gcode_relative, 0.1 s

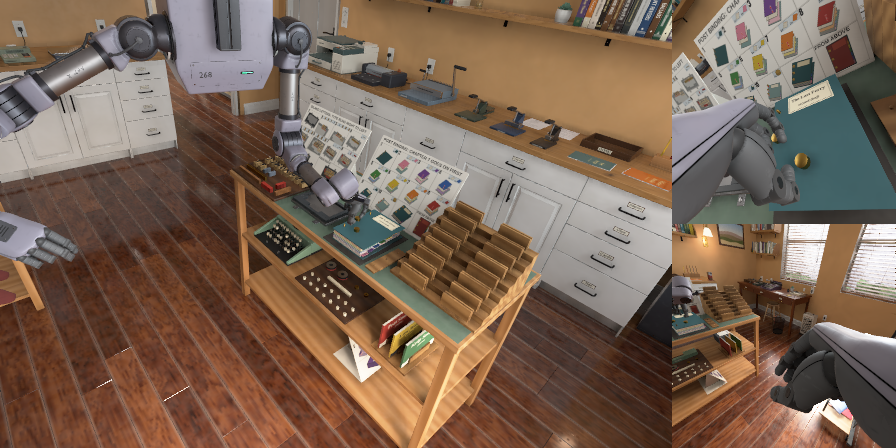R 420 -479 307, -19 49 -85, 81 57 15, 14, tips 15 32 125, 22 62 125, 5 61 126, -11 40 66, -27 37 60. L 319 355 94, 0 -1 -100, 52 -86 0, 17, tips 16 -24 108, 23 -69 109, 5 -43 74, -11 -40 66, -27 -38 60. Base. Camera 1247 -357 867, -68 46 -56, 51 86 8

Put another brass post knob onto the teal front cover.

T1 G91 G1 X0.0 Y0.0 Z0.0 A0.0 B0.0 C0.0 S13.9
T2 G91 G1 X0.7 Y1.0 Z-9.2 A0.0 B0.0 C0.0 S17.2
